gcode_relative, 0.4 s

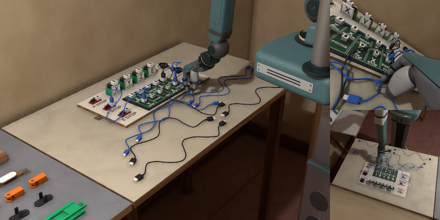R 561 34 24, 2 10 -99, 99 -11 1, 2, tips 16 34 124, 16 59 124, 6 43 73. Base. Camera -654 1175 867, 67 -56 -49, -64 -76 -1

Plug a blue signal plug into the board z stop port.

G91 G1 X-3.6 Y0.7 Z-6.0 A0.0 B0.0 C0.0 S5.9
M100 (middle) 0.0 0.0 0.9
